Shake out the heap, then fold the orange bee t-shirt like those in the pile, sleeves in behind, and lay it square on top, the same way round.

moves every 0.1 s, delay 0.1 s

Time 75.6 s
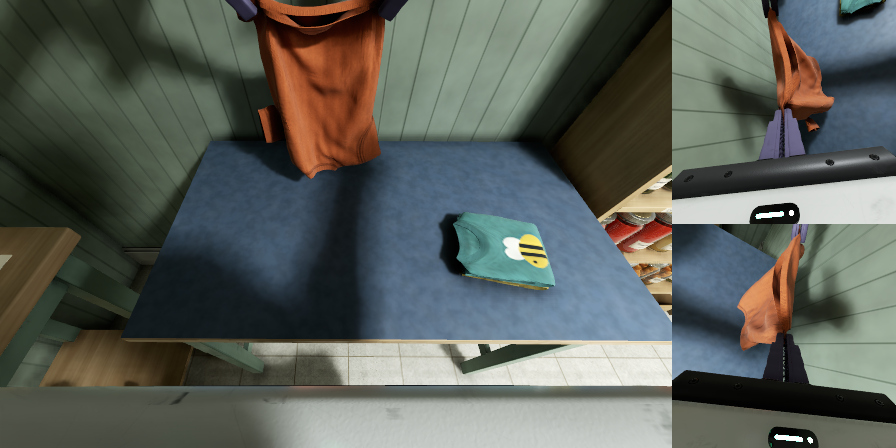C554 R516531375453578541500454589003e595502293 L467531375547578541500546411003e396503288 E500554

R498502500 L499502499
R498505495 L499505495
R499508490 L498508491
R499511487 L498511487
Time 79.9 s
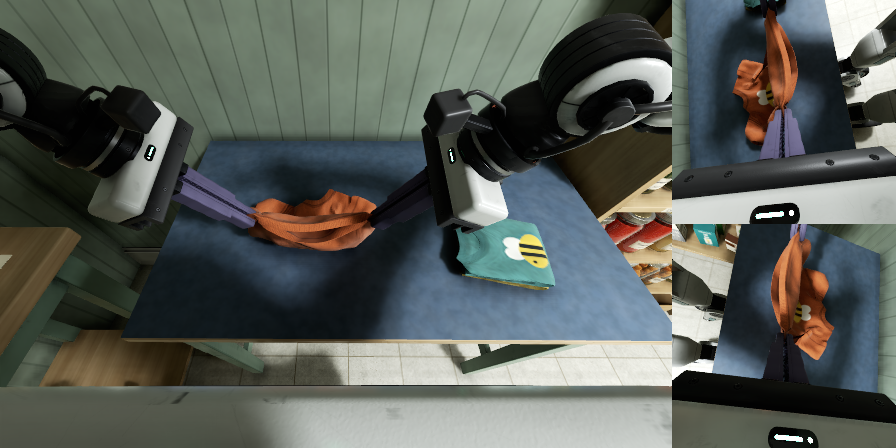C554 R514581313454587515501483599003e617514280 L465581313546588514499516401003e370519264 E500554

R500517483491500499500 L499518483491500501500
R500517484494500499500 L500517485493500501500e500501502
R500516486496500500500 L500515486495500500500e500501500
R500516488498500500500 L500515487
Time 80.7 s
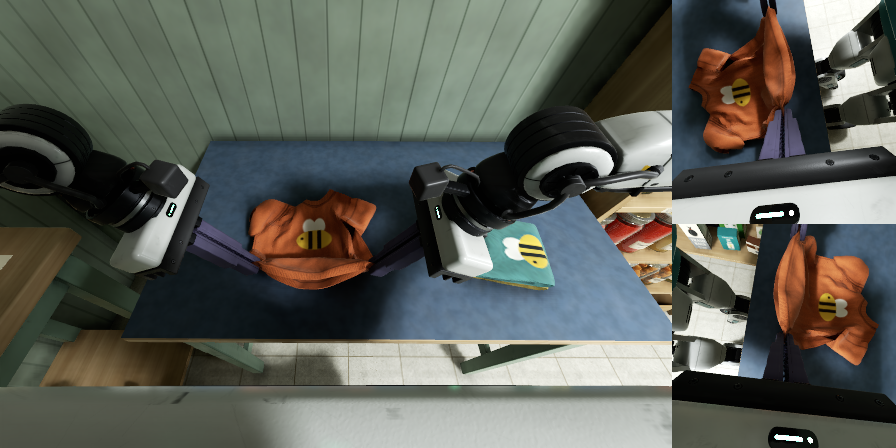C554 R514596300455589504501496600003e617520282 L465596300545589503499504400003e369523265 E500554

R500519489499500499500 L500519489
R500518489499500499500 L500518489500500501500
R500518489500500499500e495504505 L499518489
R500517490e496505504 L500516490
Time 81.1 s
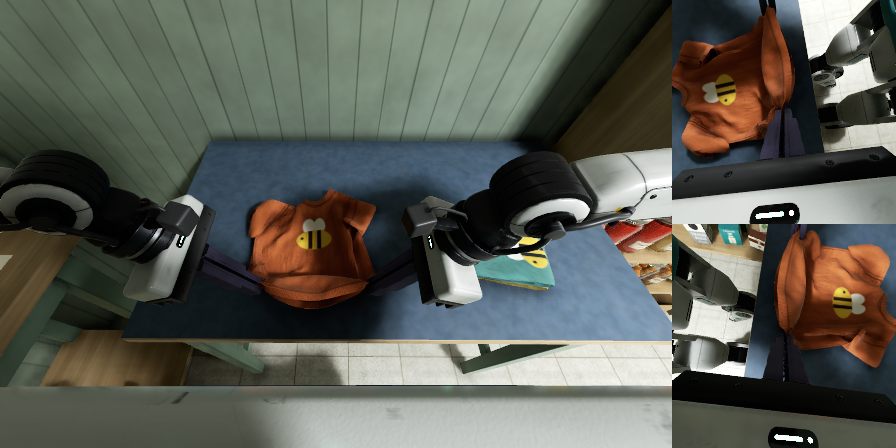C554 R514605295457590503501497600003e616524284 L465604295543590503499504400003e369526264 E500554

R500515491500500499500 L500515491500499501500
R500513492 L500513493
R500511494 L500511494
R500507496 L500507496
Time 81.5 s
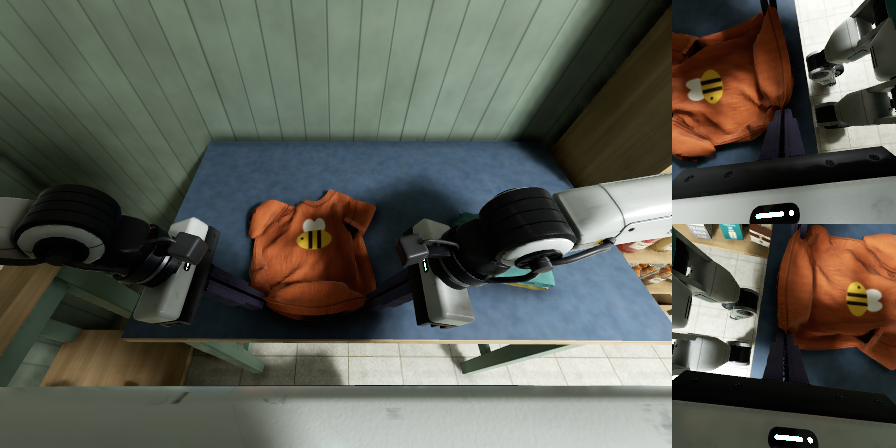C554 R514611292458590504501496600003e614526286 L465611292543590503500504400003e369529264 E500554

R500504498 L500505497
R500502499
hold
hold
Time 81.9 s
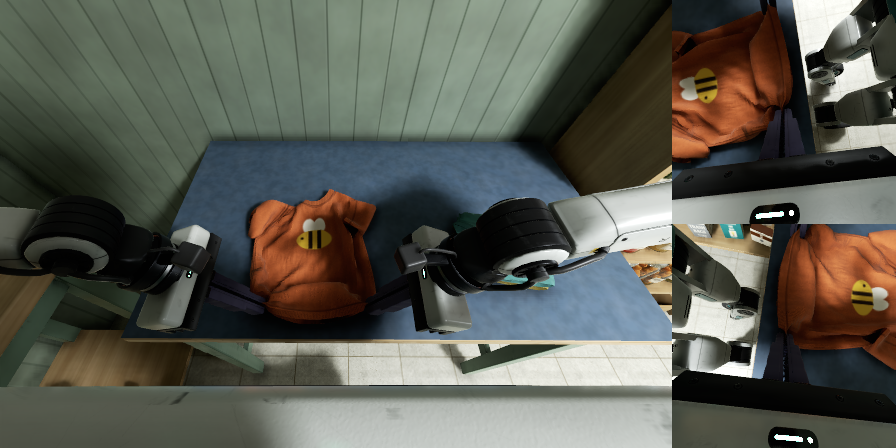C554 R514613291458590504501496600003e614528286 L465613291543590503500504400003e368530264 E500554

hold
R500500500
R500501499500500499500 L499500500499500501500
R501502498 L498501499
R502503497499500499500 L496503498499500502500
R503504496498500498500 L494505496499500502500
R504505496498500497500 L493505495498500502500
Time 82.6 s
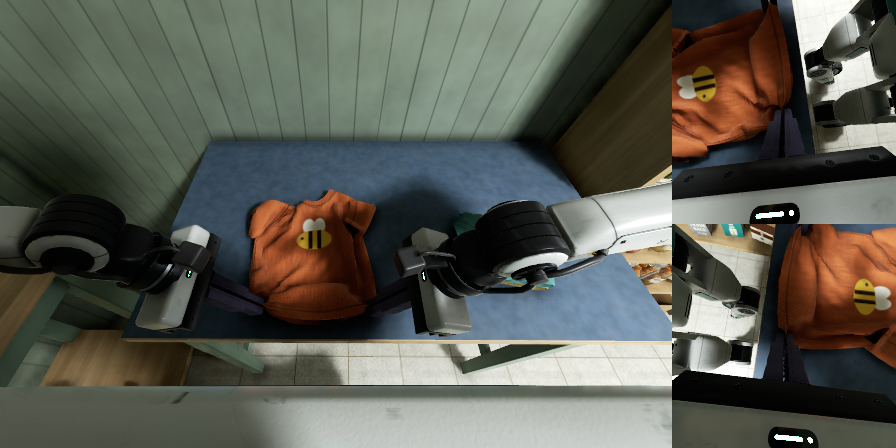C554 R515613290459591503501497600003e614528286 L464613290541591502500503400003e369530265 E500554

R504505495498500497500 L492505495498500503500e500496500
R503505496498500498500 L493505496498500503500
R502504497 L496503497
R501502498499500499500 L497502498499500501500
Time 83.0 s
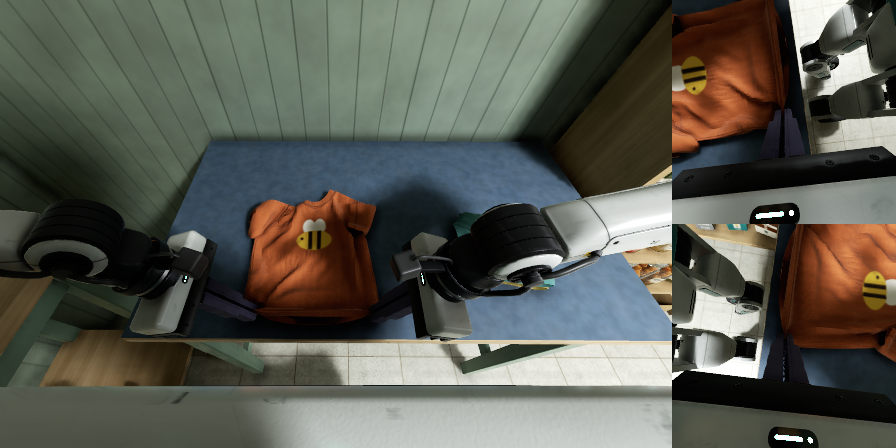C554 R516615288462593501501499600003e613529287 L461615288538593500500500400003e368529264 E500554

hold
R500500500500500500512 L499500500500500500512
hold
L500500500
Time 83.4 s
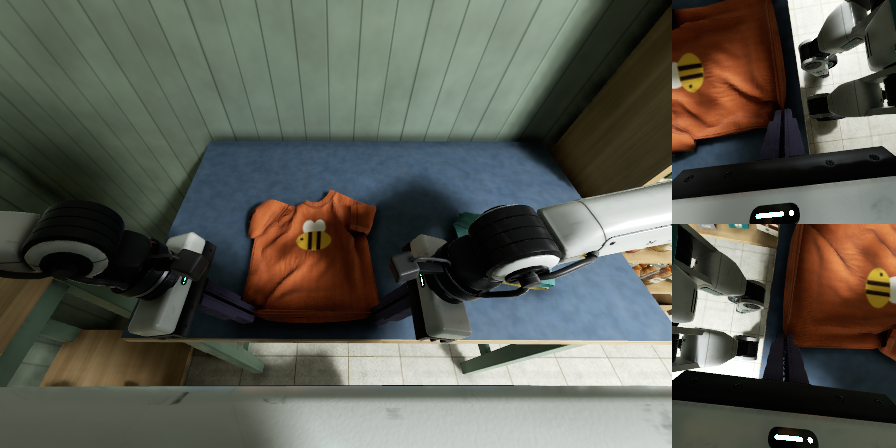C554 R516616288463593500501500600003e612529288 L460616288537593500499500400003e368529264 E500554

hold
hold
hold
hold
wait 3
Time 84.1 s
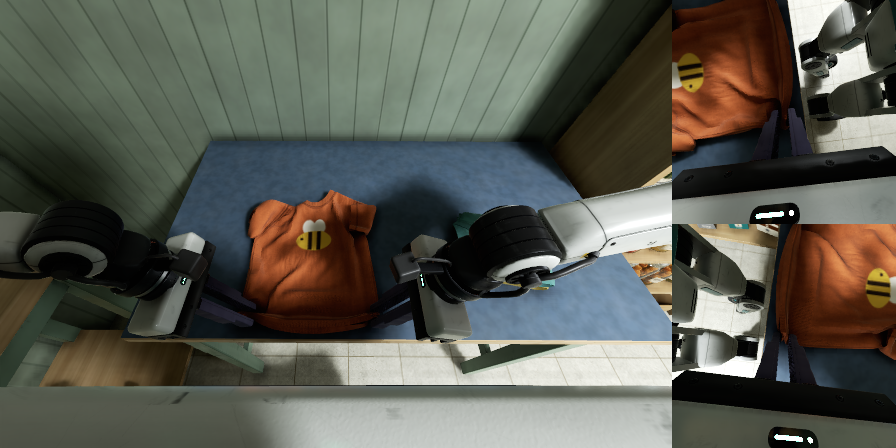C554 R516616288463593500501500600015e613529288 L460616288537593500500500400015e368529264 E500554

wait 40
R500500500500500500515 L500500500500500500515
hold
hold
hold
hold
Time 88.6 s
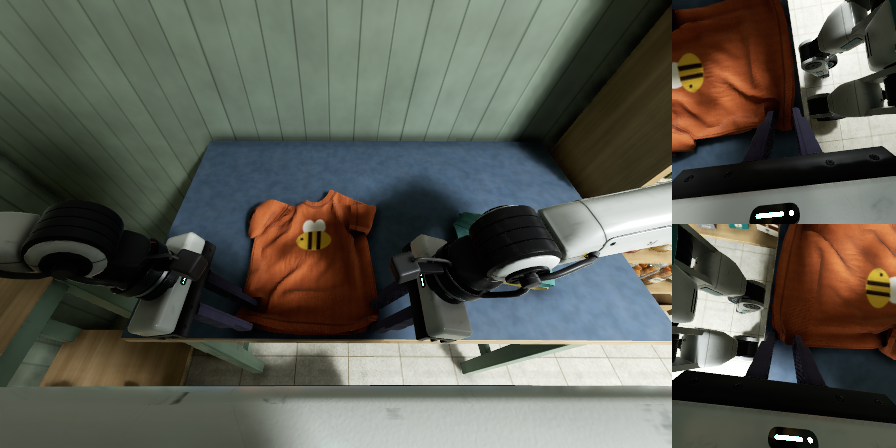C554 R516616288463593500501500600030e613529288 L460616288537593500500500400030e368529264 E500554

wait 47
R501498500 L500498500
R502494500 L499495500
R504489500 L496490500
R506485499 L494485499
